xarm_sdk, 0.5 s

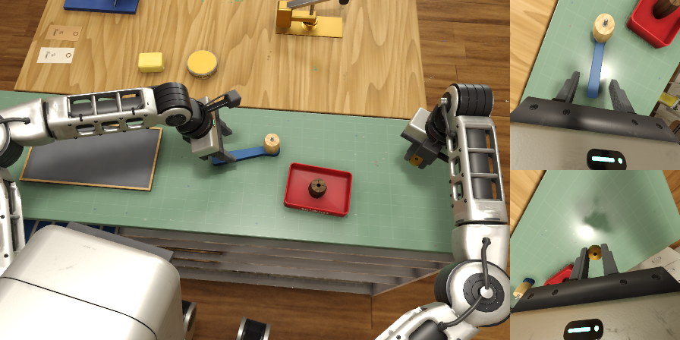R 561 -362 95, 0 0 -100, -35 -94 0, 23. L 504 31 67, 19 -36 -91, -92 -40 -3, 55. Base. Camera 140 -127 843, 38 10 -92, 26 -97 0
right.set_servo_cartesian([561.4, -362.2, 95.4, -179.8, 0.1, -20.4])
right.set_gripper_position(176)
left.set_servo_cartesian([503.5, 31.0, 66.6, -178.1, -24.1, -67.4])
left.set_gripper_position(424)
base.move(0.0, 0.0, 0.0)

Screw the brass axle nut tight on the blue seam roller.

right.set_servo_cartesian([561.2, -362.0, 95.8, -179.8, 0.1, -20.4])
right.set_gripper_position(0)
left.set_servo_cartesian([488.0, 57.6, 51.4, -179.9, -31.7, -63.6])
